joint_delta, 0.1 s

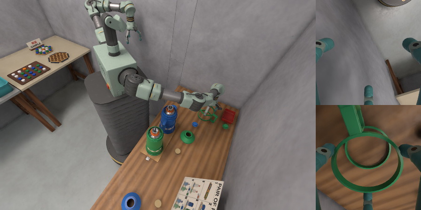R joints 75 40 -88 57 -123 92 23, 598 -377 91, 0 0 -100, -84 54 0, 110, tips 0 -66 148, 54 30 147, -54 30 147. L joints 4 113 14 126 -97 109 -146, 300 401 399, 0 0 -100, -86 -52 0, 120, tips 0 68 147, 59 -34 147, -59 -34 147. Torso joints 428. Base. Camera -156 -775 1025, 34 53 -78, 86 -50 4

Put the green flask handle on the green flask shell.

R523519493547495525507485t500508501i486494500m515494501 L501500499500500500500501t500500500i500500500m499500500 B500500500
